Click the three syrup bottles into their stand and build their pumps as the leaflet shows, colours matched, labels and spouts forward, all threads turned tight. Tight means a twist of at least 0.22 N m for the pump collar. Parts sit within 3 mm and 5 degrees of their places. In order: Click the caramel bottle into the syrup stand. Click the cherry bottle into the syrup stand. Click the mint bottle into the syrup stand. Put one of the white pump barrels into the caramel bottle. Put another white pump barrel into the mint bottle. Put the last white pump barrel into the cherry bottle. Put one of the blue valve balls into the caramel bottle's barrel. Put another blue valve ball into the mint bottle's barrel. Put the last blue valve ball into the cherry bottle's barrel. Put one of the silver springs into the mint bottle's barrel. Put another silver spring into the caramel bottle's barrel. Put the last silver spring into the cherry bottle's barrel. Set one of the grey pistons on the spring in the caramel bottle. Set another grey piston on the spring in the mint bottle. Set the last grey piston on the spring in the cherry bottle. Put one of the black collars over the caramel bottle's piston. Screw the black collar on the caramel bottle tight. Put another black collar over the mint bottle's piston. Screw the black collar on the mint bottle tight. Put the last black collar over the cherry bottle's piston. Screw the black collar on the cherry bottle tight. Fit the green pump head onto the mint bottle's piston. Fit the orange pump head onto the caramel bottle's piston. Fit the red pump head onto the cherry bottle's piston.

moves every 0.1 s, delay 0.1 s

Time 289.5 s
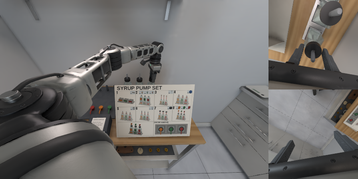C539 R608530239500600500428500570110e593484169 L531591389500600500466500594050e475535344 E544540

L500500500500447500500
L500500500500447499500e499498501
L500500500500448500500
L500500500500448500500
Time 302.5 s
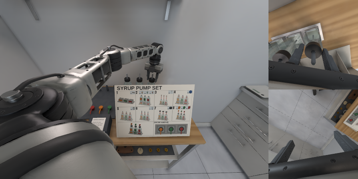C539 R608530239500600500428500570110e593484169 L531592389500600500585500448050e475536344 E544540

L499480499500498500500
Re500499500 L496471496501492500500e492484502
L492469492500484500492
L485480486500473500500
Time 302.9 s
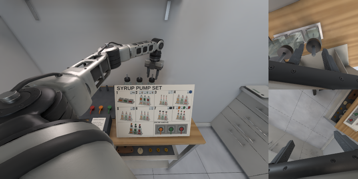C539 R608530239500600500428500570110e593484169 L530583387500600501590500456047e471530344 E544540

L479496481500463500500
L475512478499455500500
L473523475499451500500e461508499
L473531474499450500500
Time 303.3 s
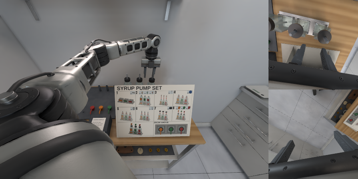C539 R608530239500600500428500570110e593484169 L521583379500600501599500514042e455532345 E544540

L475532475499453500500
L481524482499465500500
L489515490500479500500
L494508495500488500500
